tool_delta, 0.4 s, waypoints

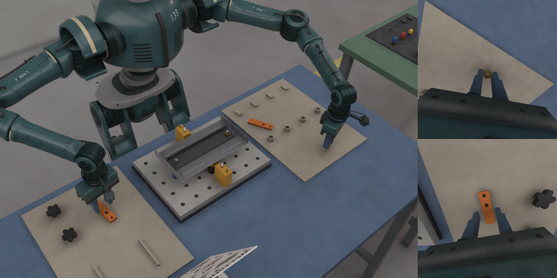R -277 1074 762, 1 100 1, -67 1 -74, 35. L 434 1089 1041, -1 100 0, -56 0 -83, 19. Base. Camera 1971, 2 72 69, 100 -3 0

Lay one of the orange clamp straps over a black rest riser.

R500500500 L421599433499500507481 B500500500
